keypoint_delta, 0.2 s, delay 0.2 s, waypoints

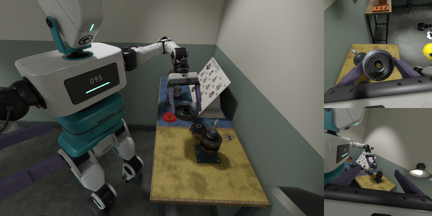R -229 247 199, 76 7 65, 65 -14 -75, 128. L 116 414 524, 12 74 -66, -98 0 -17, 111. Base. Camera 649, 1 61 79, 100 -1 0

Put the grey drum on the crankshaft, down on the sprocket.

R499500499500500501500500501 L521472486524499494500499509
